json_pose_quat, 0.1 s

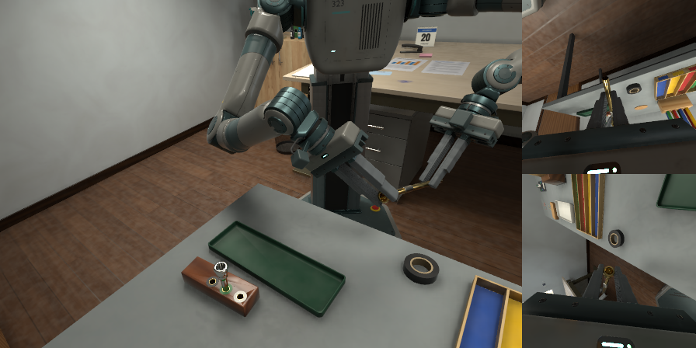R 660 -34 132, 17 72 -68, -45 -55 -70, 26. L 566 96 100, 42 -55 -72, 81 59 2, 12. Camera 1167 -217 523, -84 -10 -54, -6 99 -9
{"right": {"position": [0.660, -0.034, 0.132], "rotation": [0.401, -0.881, 0.251, 0.016], "gripper": 0.026}, "left": {"position": [0.566, 0.096, 0.100], "rotation": [0.336, 0.425, 0.825, -0.162], "gripper": 0.012}}

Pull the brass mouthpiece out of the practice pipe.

{"right": {"position": [0.672, -0.051, 0.138], "rotation": [0.400, -0.881, 0.253, 0.011], "gripper": 0.000}, "left": {"position": [0.560, 0.103, 0.097], "rotation": [0.333, 0.424, 0.827, -0.161], "gripper": 0.000}}
